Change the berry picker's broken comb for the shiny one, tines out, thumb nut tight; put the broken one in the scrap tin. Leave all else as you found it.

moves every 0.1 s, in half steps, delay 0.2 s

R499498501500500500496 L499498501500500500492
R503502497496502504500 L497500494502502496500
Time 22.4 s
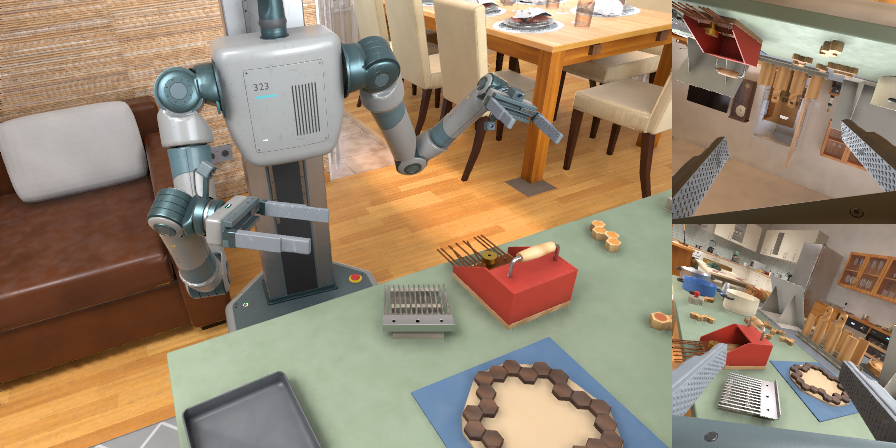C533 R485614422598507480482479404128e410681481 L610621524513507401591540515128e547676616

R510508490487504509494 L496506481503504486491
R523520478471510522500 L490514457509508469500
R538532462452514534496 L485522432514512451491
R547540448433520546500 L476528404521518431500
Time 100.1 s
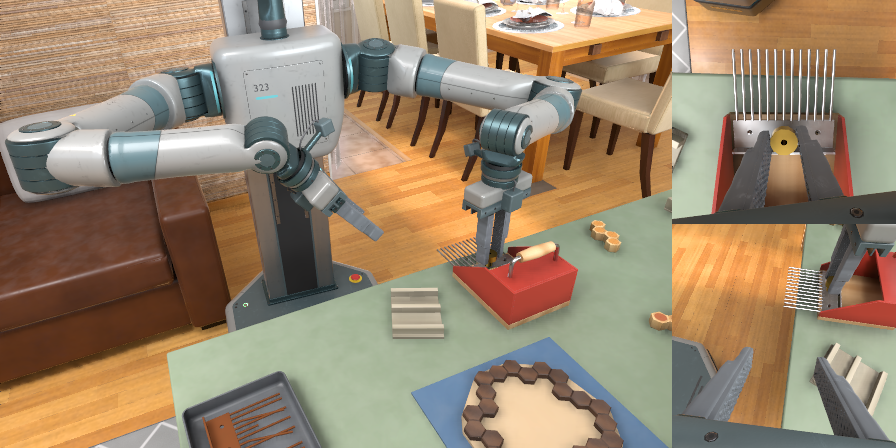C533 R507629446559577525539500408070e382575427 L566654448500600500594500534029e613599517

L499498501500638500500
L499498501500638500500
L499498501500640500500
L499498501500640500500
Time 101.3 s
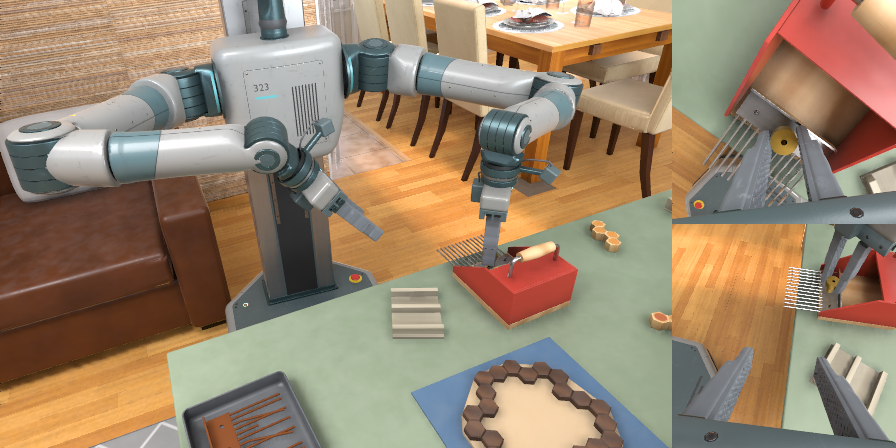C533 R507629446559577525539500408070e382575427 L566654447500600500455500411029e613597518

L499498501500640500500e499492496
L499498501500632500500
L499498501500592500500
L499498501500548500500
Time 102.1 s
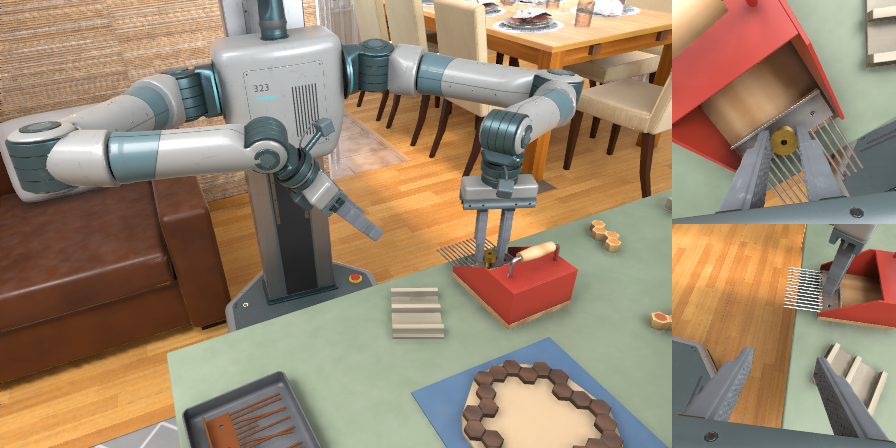C533 R507629446559577525539500408070e382575427 L566654447500600500400500504029e614596518

L499498501500502500508
hold
hold
L497498503500492500500
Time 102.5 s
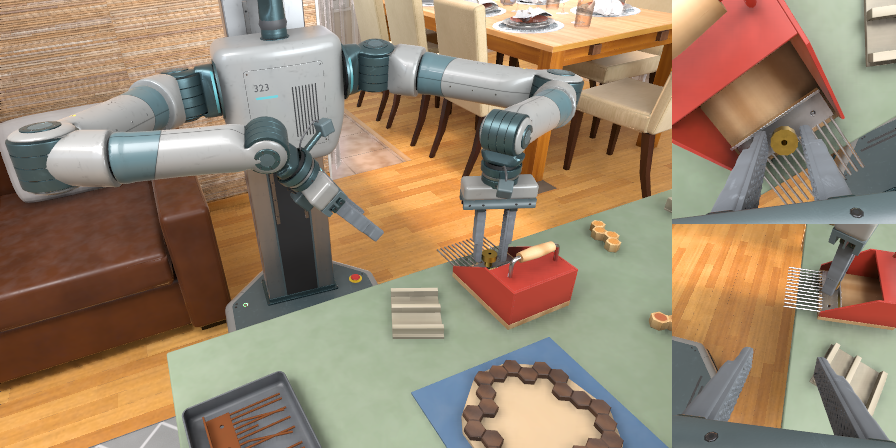C533 R507629446559577525539500408070e382575427 L566654447500600500400500505037e614596518

L497498503500454500500
L499498501501410499500
L499498501501378499500
L497498500500366500500
L497496500499362499500
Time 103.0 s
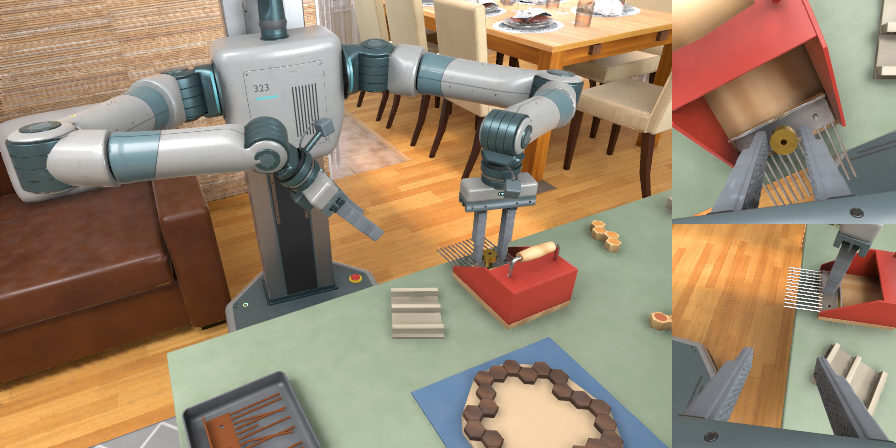C533 R507629446559577525539500408070e382575427 L566654448500600500402500482037e614596518

L499496501499362499500e499502499
L499498501500362500500
L499498501500362500500
L499498501500362500500
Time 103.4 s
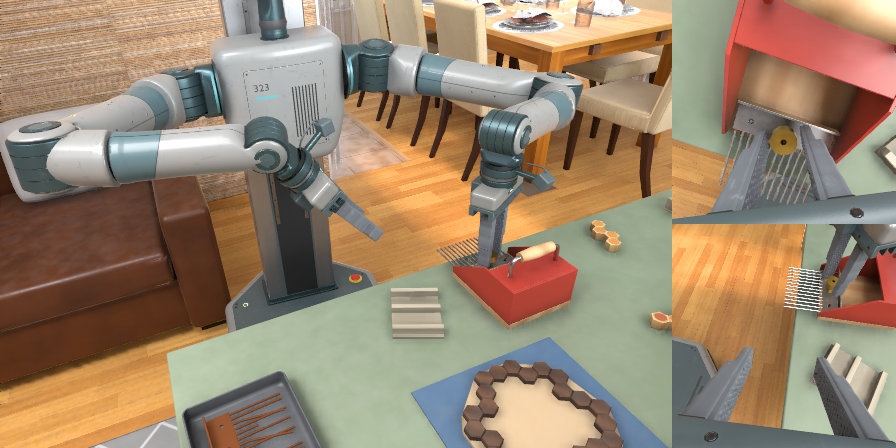C533 R507629446559577525539500408070e382575427 L566654447500600500445500416037e613597517

L499496501499362499500
L499496501499362499500e497502494
L497498503500362500500
L499498501500362500500
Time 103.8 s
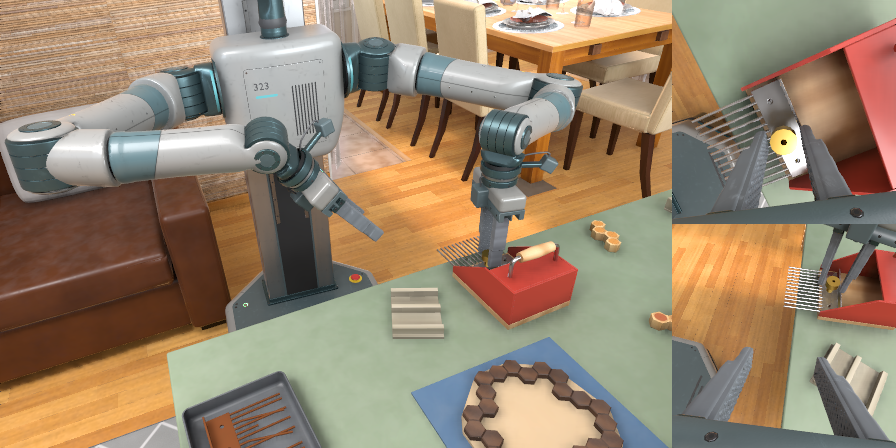C533 R507629446559577525539500408070e382574427 L566654447500600500524500403037e613598517

L499498501500362500500
L499498501500362500500
L499498501499362499500
L499496501499362499500e499504499
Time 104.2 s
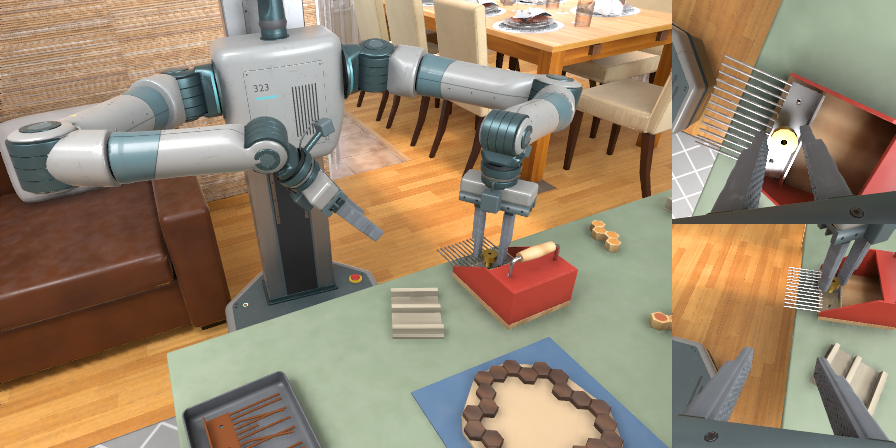C533 R507629446559577525539500408070e382575427 L566654448500600501588500452037e613599517

L499498501499362499500
L497498503500362500500
L497498503500362500500
L497496500500362500500e497500494
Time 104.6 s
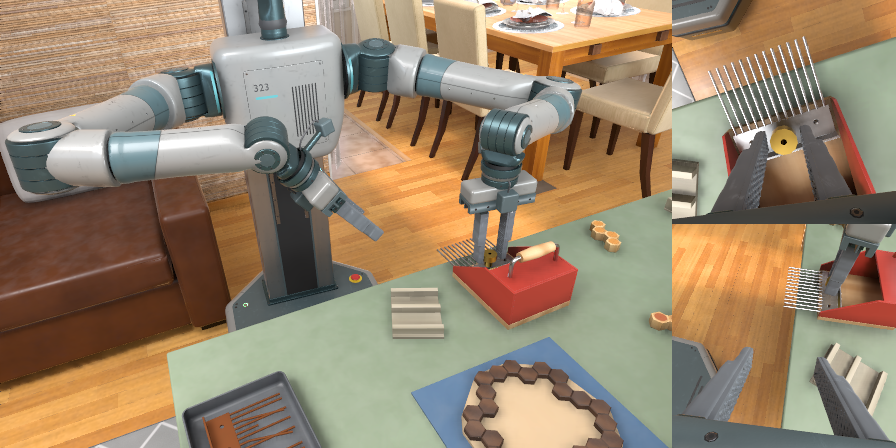C533 R507629446559577525539500408070e382575427 L566653448500600500595500533037e613600517

L497496500500362500500
L499496501500362500500
L499498501500362500500
L499498501500362500500
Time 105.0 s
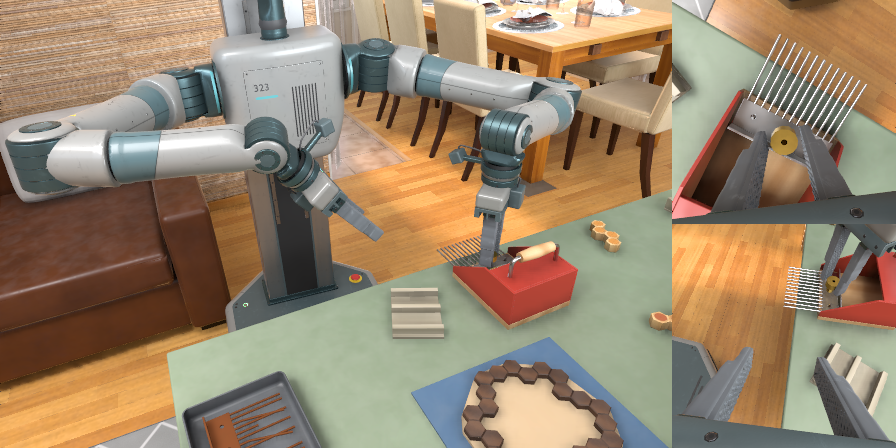C533 R507629446559577525539500408070e382575427 L566653447500600500540500592037e613600517

L499498501500368500500
L499498501500408500500
L499498501500452500500
hold
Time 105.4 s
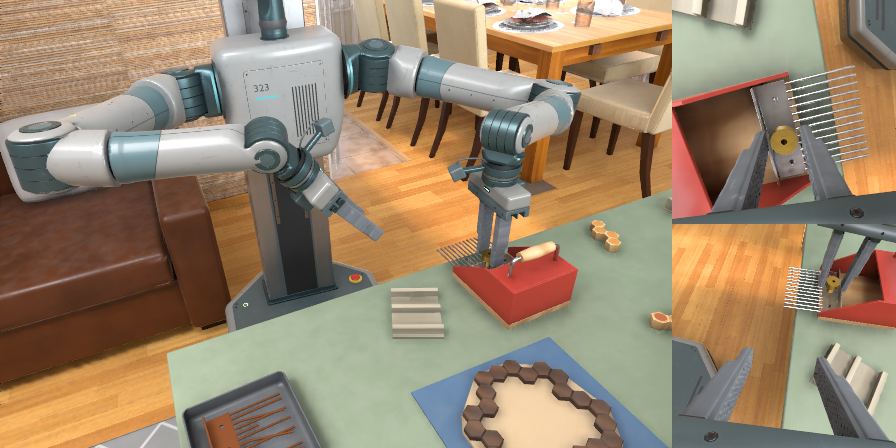C533 R507629446559577525539500408070e382575427 L566653447499600500460500592037e613602517

hold
hold
L499498501501500499486
hold
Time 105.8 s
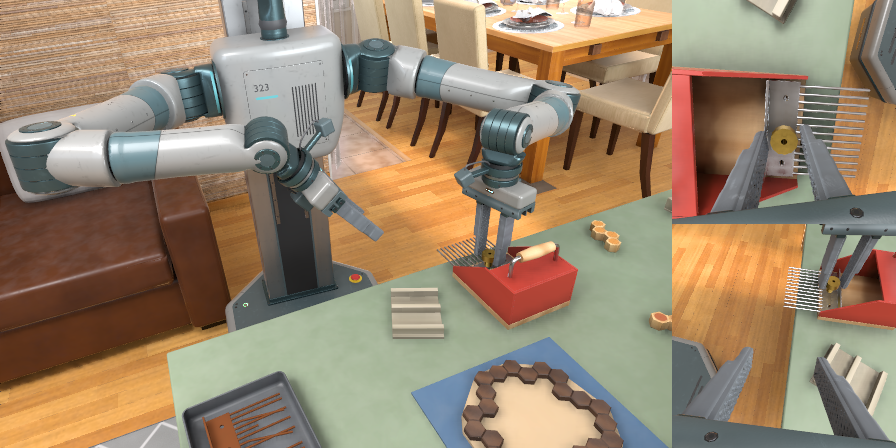C533 R507629446559577525539500408070e382575427 L566653448499600500442500581037e613602517

hold
hold
L499498501500508500493
L499498501500546500504
L499498501500590500500
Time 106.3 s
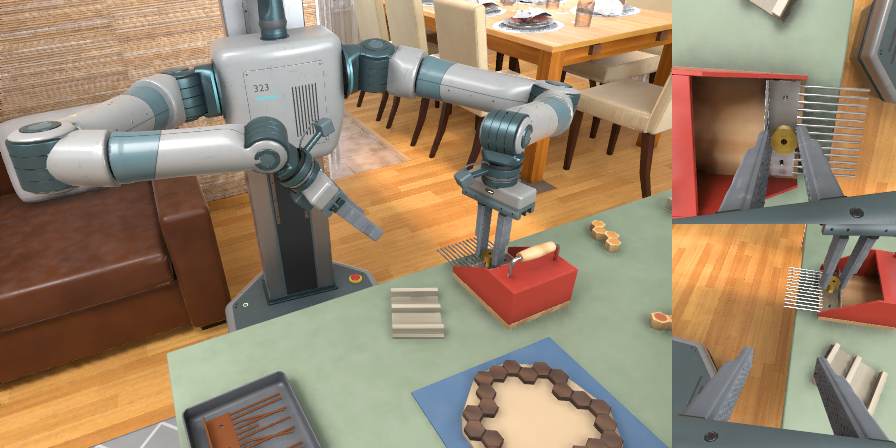C533 R507629446559577525539500408070e382575427 L566653448500600500442500581029e612602517

L499498501500624500500
L499498501500636500500e500490497
L499498501500638500500
L499498501500638500500
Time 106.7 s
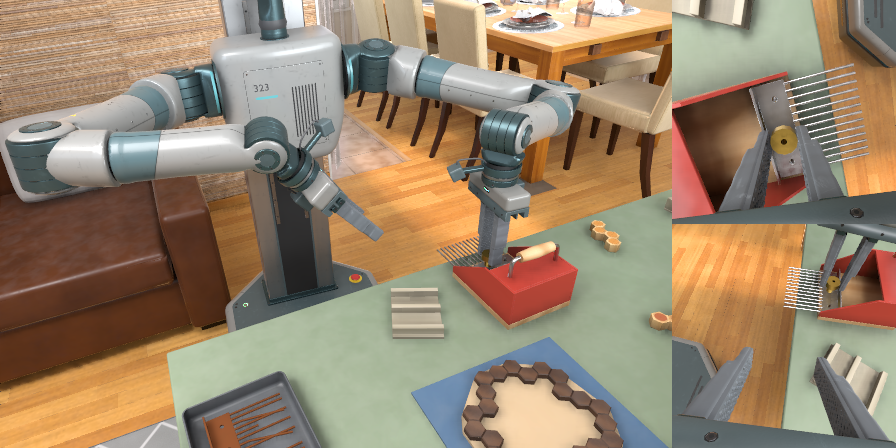C533 R507629446559577525539500408070e382575427 L566653448500600500481500598029e613602517

L497498503500640500500
L497498503500640500500
L497498503500640500500
L499498501501640501500
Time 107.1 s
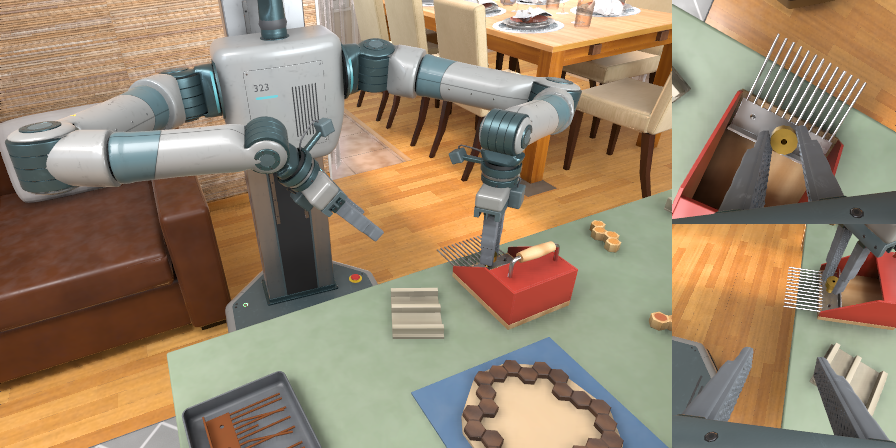C533 R507629446559577525539500408070e382575427 L566654447500600500559500581029e613600517

L499498501501640501500
L499498501500638500500e499492496
L499498501500638500500
L499498501500638500500
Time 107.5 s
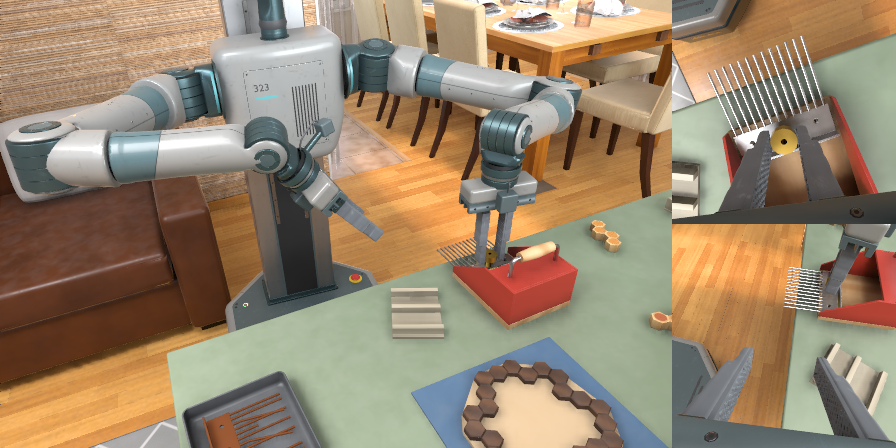C533 R507629446559577525539500408070e382575427 L566654447500600501600500499029e613599517

L499498501500640500500
L499498501500640500500
L499498501500640500500
L499498501500640500500
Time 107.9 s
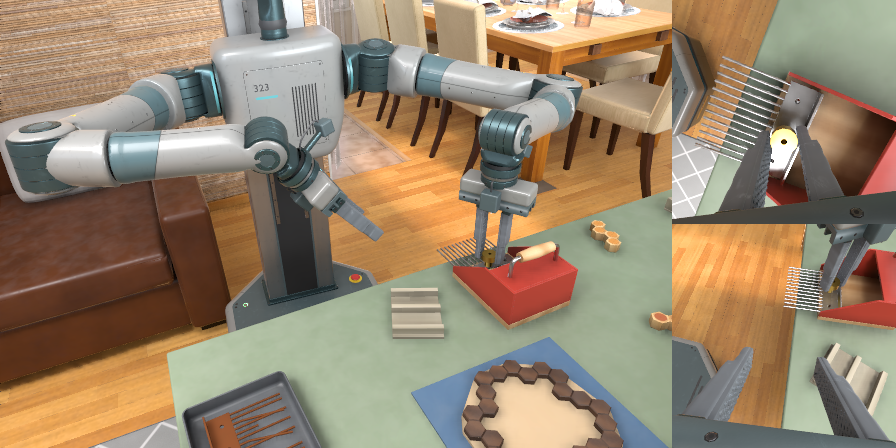C533 R507629446559577525539500408070e382575427 L566654447500600500575500433029e613598517

L499498501500640500500e499490496
L499498501500640500500
L499498501500638500500
L499498501500638500500
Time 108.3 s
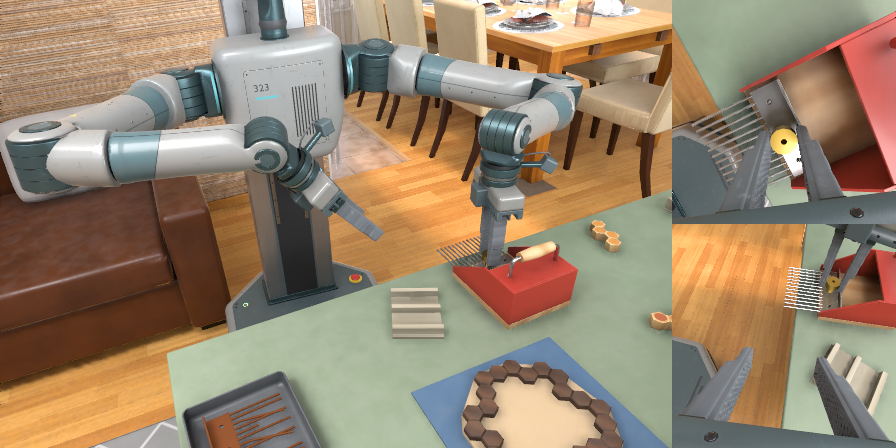C533 R507629446559577525539500408070e382575427 L566654448500600500500500400029e613598517

L499498501500638500500
L499498501500640500500
L499498501501640499500
L499498501501632499500
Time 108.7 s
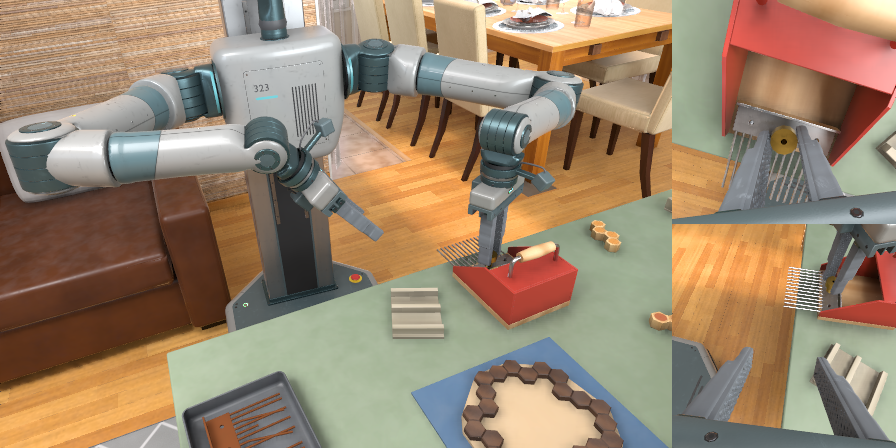C533 R507629446559577525539500408070e382575427 L566654448500600500426500432029e614597518

L499498501500594500500
hold
L499498501500516500500
hold
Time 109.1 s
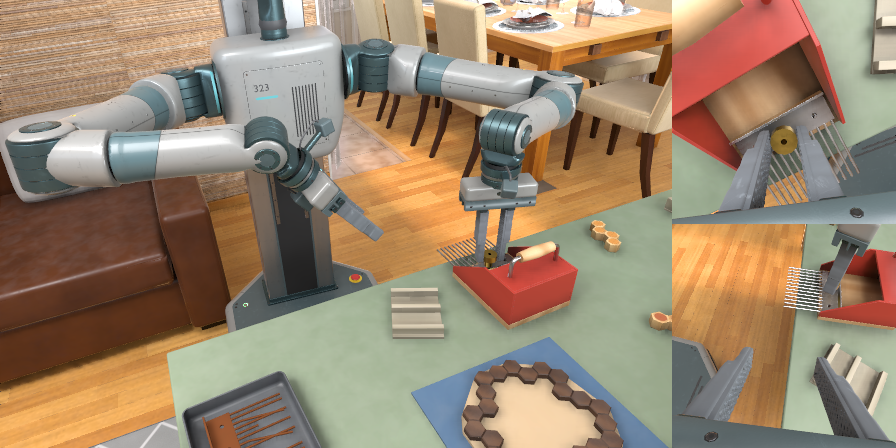C533 R507629446559577525539500408070e382575427 L566654448500600500400500502029e614597518

hold
L499498501500500500510
L499498501500500500508
hold
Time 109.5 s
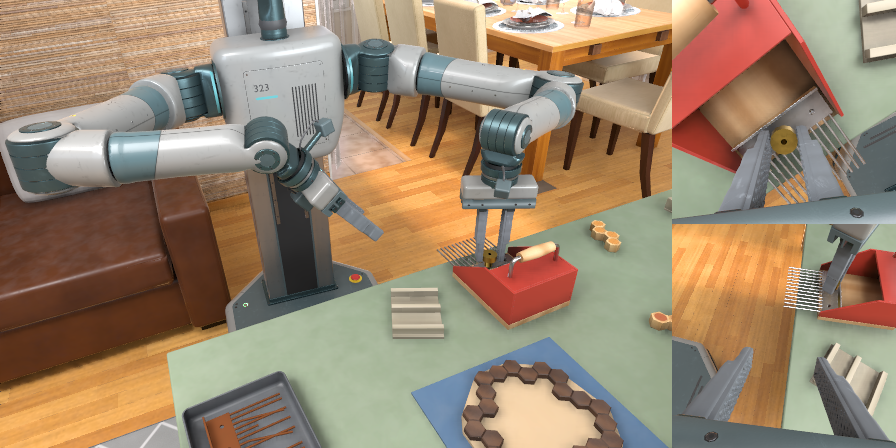C533 R507629446559577525539500408070e382575427 L566654448500600500400500509029e614597518

hold
L499496501500492500500
L499496501500454500500e497494494
L499498501500410500500
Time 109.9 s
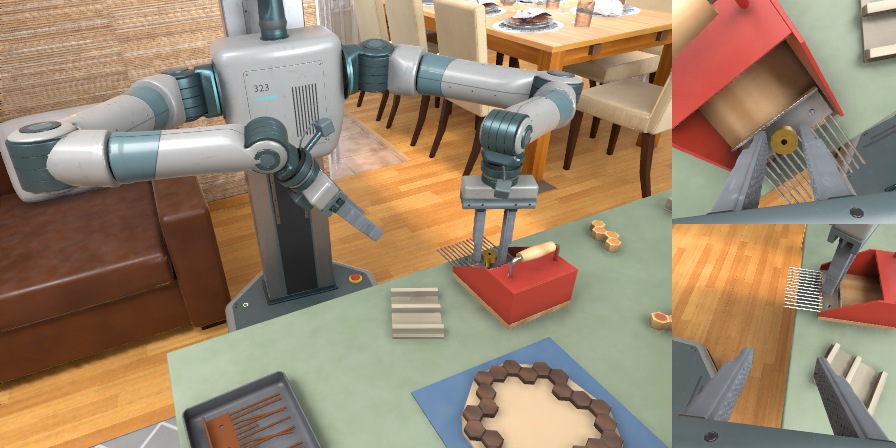C533 R507629446559577525539500408070e382575427 L566654448500600500400500509037e614597518

L499498501499378499500
L497498503500364500500
L497498503500362500500
L499498501500360500500
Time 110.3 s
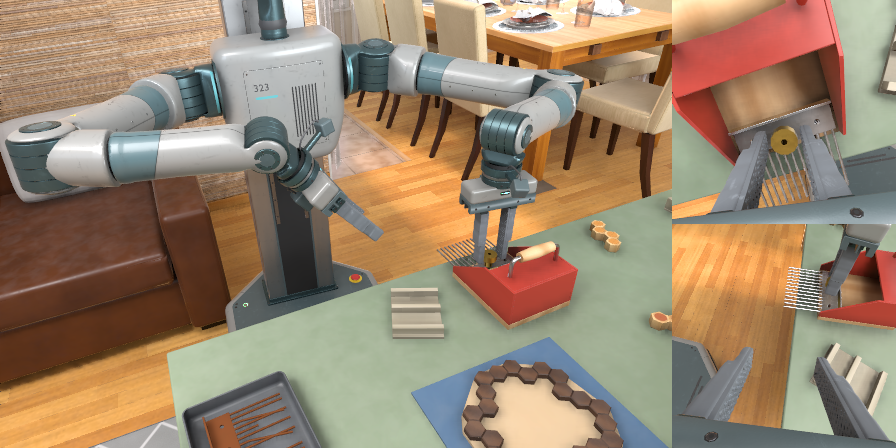C533 R507629446559577525539500408070e382575427 L566654447500600500405500467037e614596518

L499498501500360500500
L499498501500360500500
L499498501500362500500e496500493
L499498501500362500500
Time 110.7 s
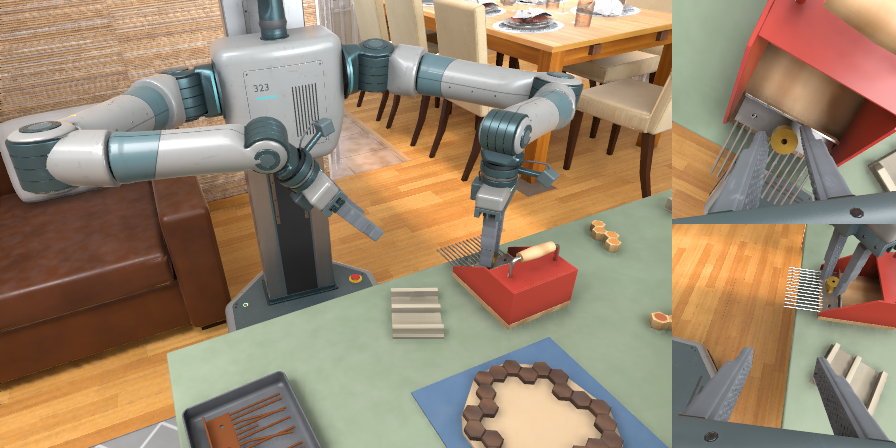C533 R507629446559577525539500408070e382575427 L566654448500600500461500408037e613597517

L497498500500360500500
L499498501500360500500
L499498501500360500500
L499498501500362500500
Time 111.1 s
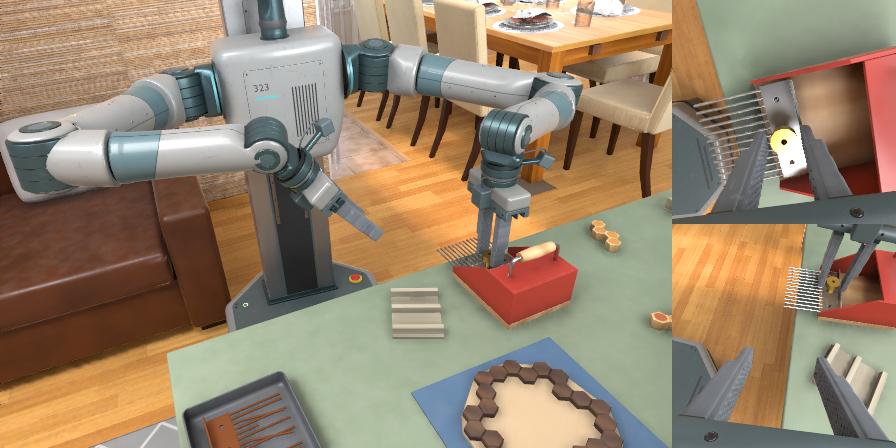C533 R507629446559577525539500408070e382575427 L566654448500600500542500409037e613598517

L499498501499362499500
L497496500500362497500
L496496501500360500500e496500493
L496498501500360500500
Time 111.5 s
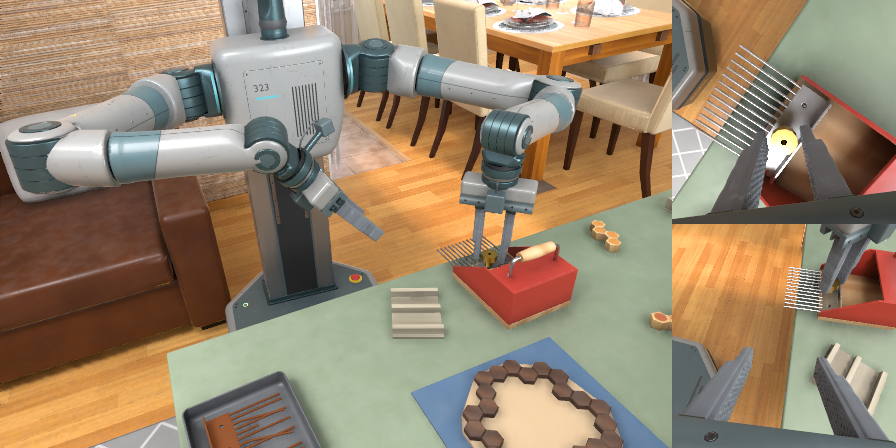C533 R507629446559577525539500408070e382575427 L566654448500600500595500470037e613599517

L499498501500360500500
L499498501500362500500
L499498501500362500500
L499498501500360500500
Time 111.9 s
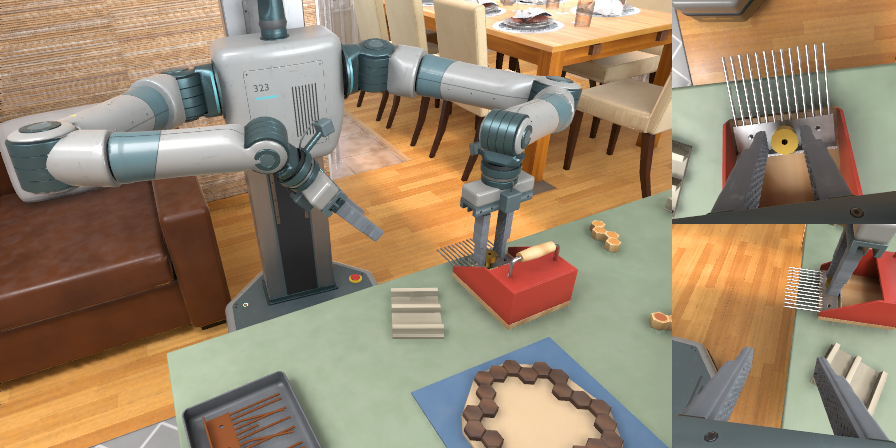C533 R507629446559577525539500408070e382575427 L566654448500600500586500550037e613600517

L499498501500360500500
L499498501500360500500
L499498501501362499500e496502493
L499498501501368499500
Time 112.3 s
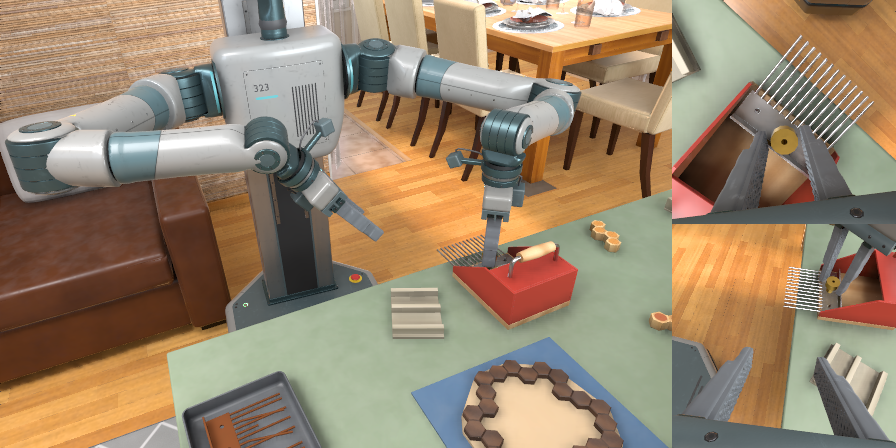C533 R507629446559577525539500408070e382575427 L566654447499600500521500598037e613601517

L499498501500408500500
L497498503500452500500
L499498501500484500500
hold
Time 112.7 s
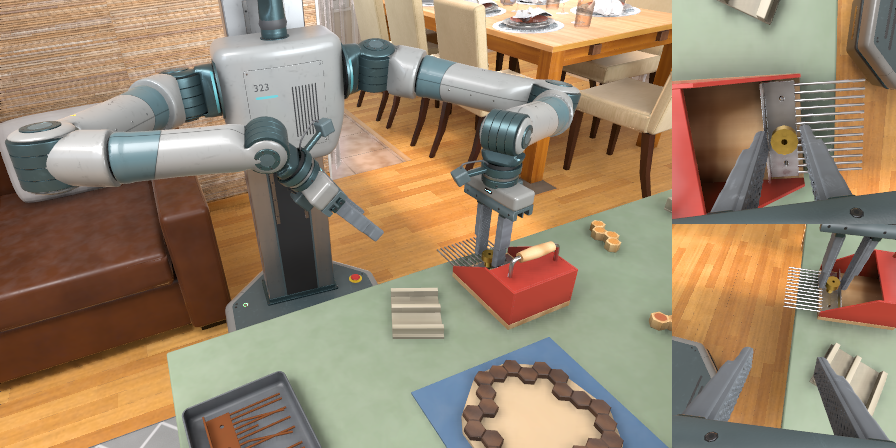C533 R507629446559577525539500408070e382575427 L566654447500600500448500585037e613602517

hold
L499498501500500500486
hold
hold
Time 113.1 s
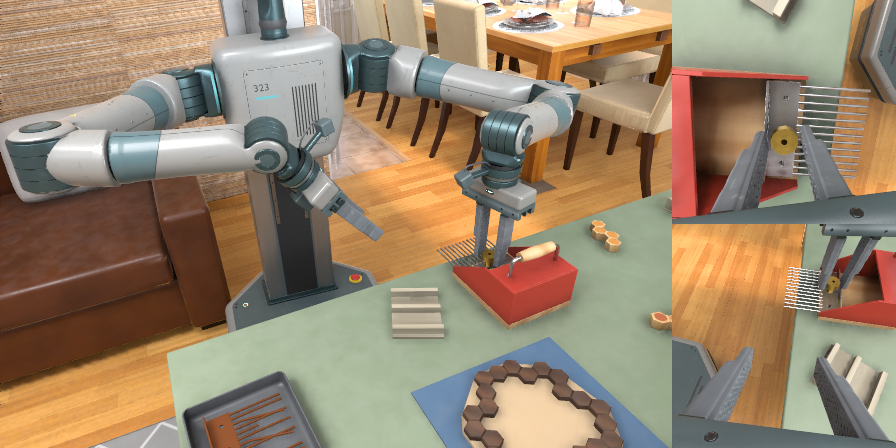C533 R507629446559577525539500408070e382575427 L566654447500600500442500581037e613602517

hold
L499498501499508499494
L499498501500546500500
L499498501500592500500
L499498501500624500500
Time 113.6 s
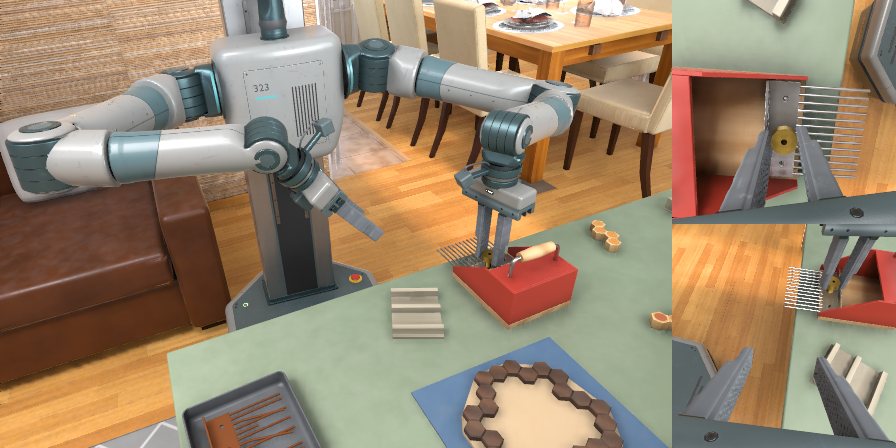C533 R507629446559577525539500408070e382575427 L566654447500600500442500582029e613602517

L499498501500636500500
L499498501500638500500
L499498501500638500500e500490497
L499498501500640500500
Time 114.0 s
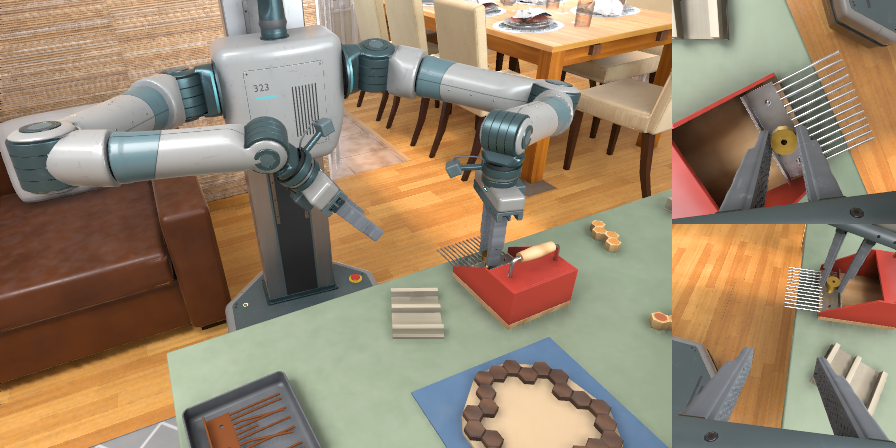C533 R507629446559577525539500408070e382575427 L566654447500600500501500600029e613601517

L499498501500640500500
L499498501500640500500
L499498501500638500500
L499498501500638500500
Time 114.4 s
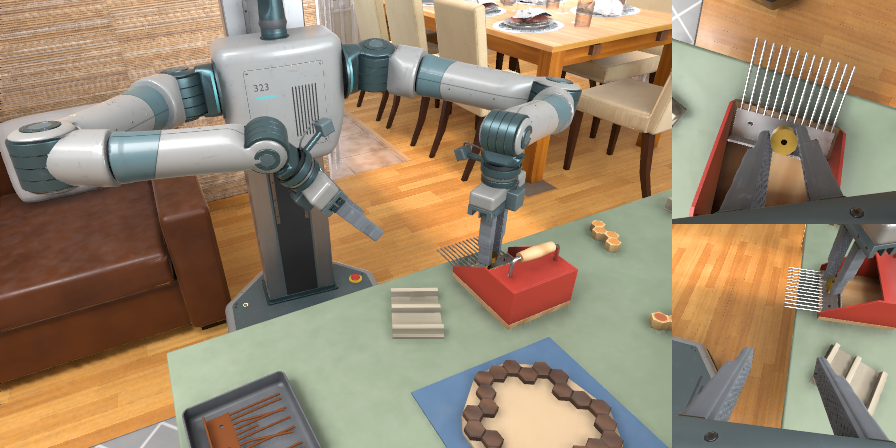C533 R507629446559577525539500408070e382575427 L566654448500600501575500566029e613600517

L499498501500640500500
L499498501500640500500
L499498501501640501500
L499498501501640501500e500490497
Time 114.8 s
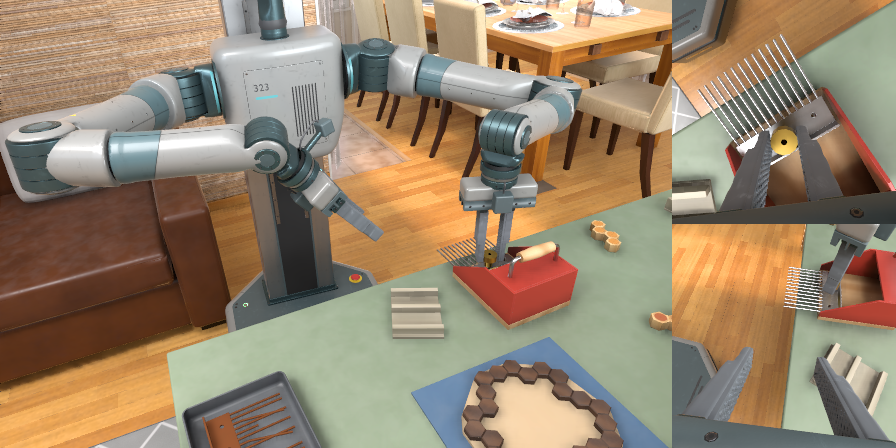C533 R507629446559577525539500408070e382575427 L566654448500600500599500490029e613599517

L499498501500640500500
L499498501500640500500
L499498501500638500500
L499498501500638500500
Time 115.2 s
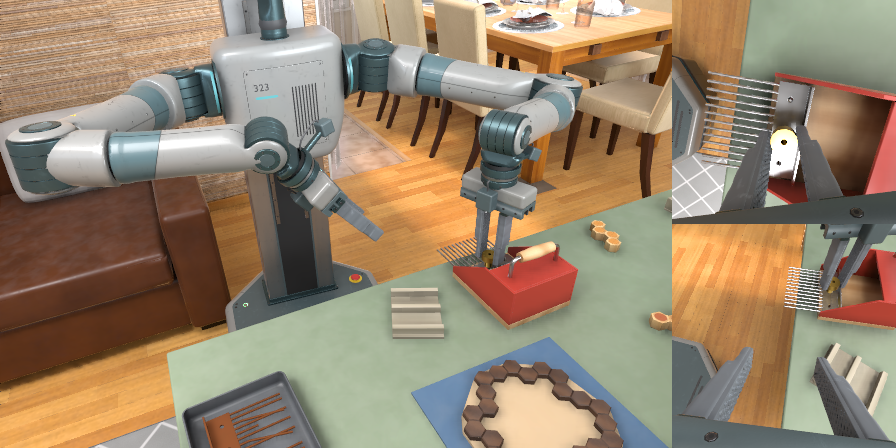C533 R507629446559577525539500408070e382575427 L566654448500600500559500419029e613598517

L497498503500638500500
L497498503501640499500
L497498503501640499500
L497498503501640499500e499492496
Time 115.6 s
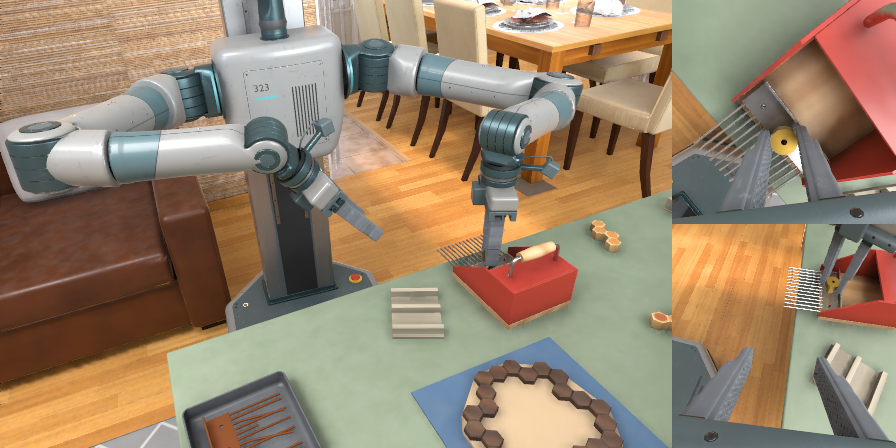C533 R507629446559577525539500408070e382575427 L566654447500600500480500402029e613598518

L499498501501640499500
L499498501501640499500
L499498501501632499500
L499498501500592500500
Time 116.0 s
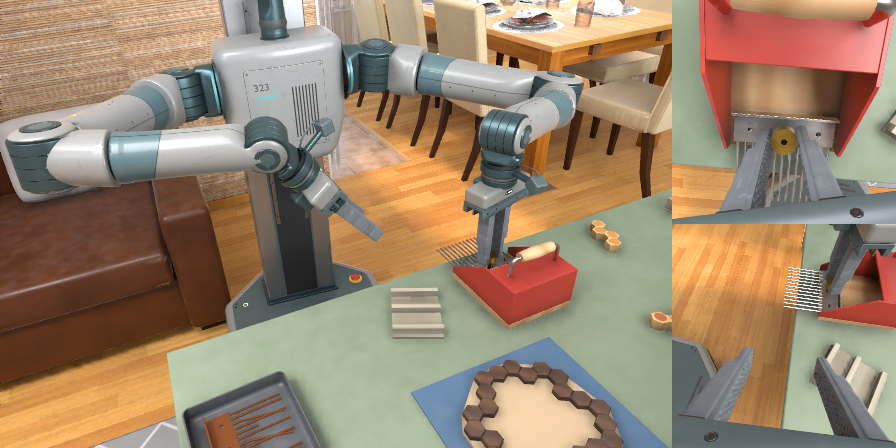C533 R507629446559577525539500408070e382575427 L566654447500600499414500449029e614597518

L499498501500548500500
hold
hold
hold
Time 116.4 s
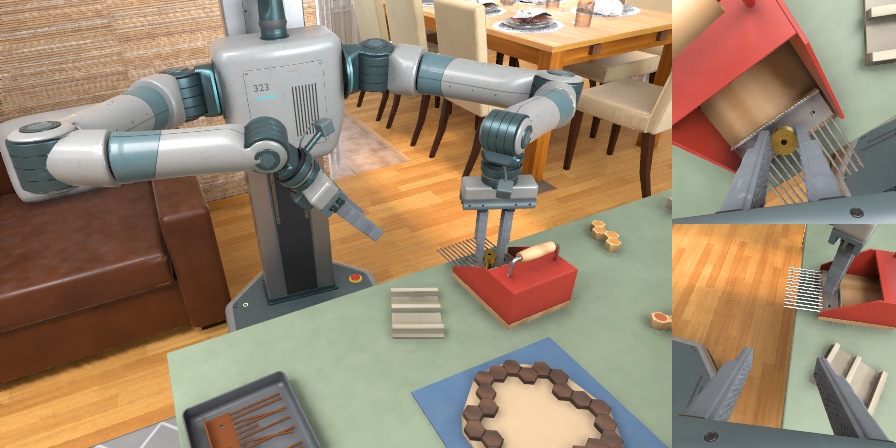C533 R507629446559577525539500408070e382575427 L566654447500600500400500507029e614596518

L499498501501500499510
L499498501501500499508
hold
hold
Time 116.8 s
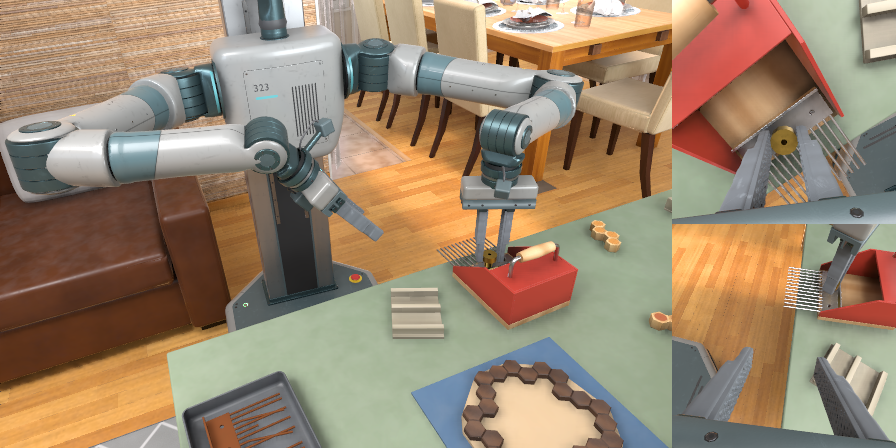C533 R507629446559577525539500408070e382575427 L566654447500600500400500509030e614596518

L497496503500492500500
L497496503500454500500
L499498501499410499500
L499498501499378499500
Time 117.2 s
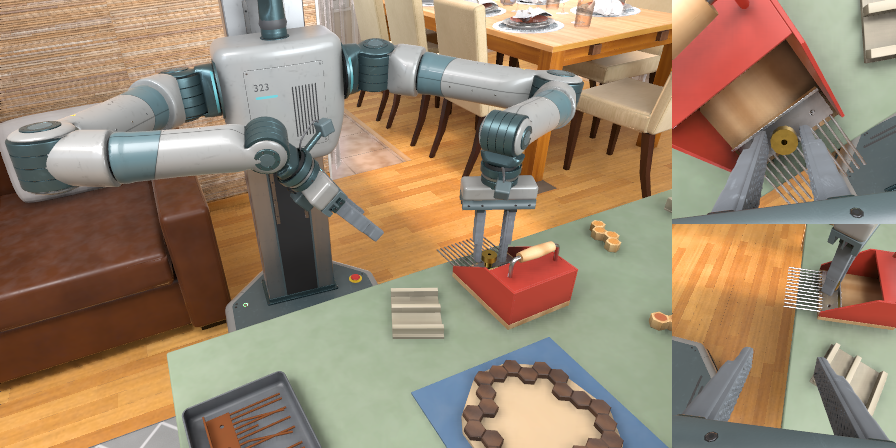C533 R507629446559577525539500408070e382575427 L566654447500600500400500508037e613596517

L499498501499364499500e500504500
L499498501500362500500
L499498501500360500500
L499498501500360500500
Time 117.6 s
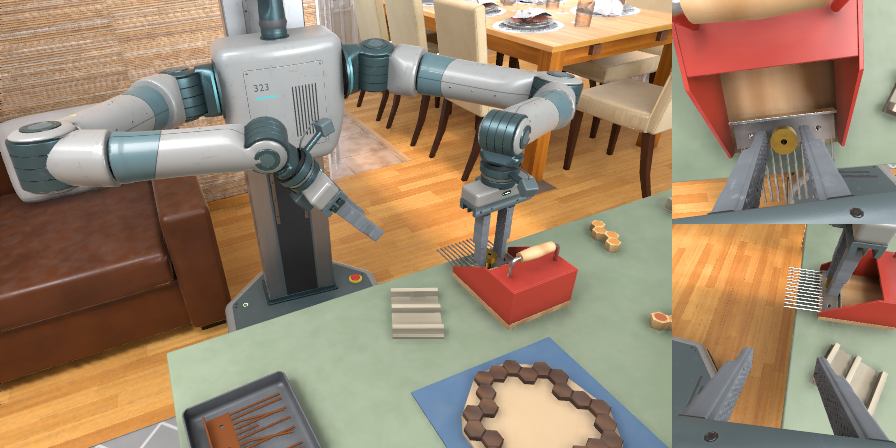C533 R507629446559577525539500408070e382575427 L566654448501600500414501449037e613597517

L499498501499360499500
L499498501499362499500e499504499
L499498501499362499500
L499498501500362500500
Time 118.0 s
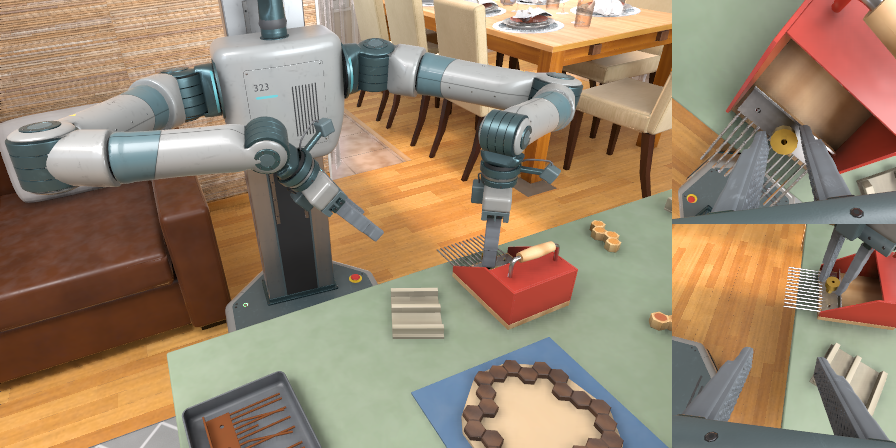C533 R507629446559577525539500408070e382575427 L566654448501600501481501402037e613598517

L499498501500360500500
L497498500500360500500e499500496
L496498501499360499500
L497496503499362499500
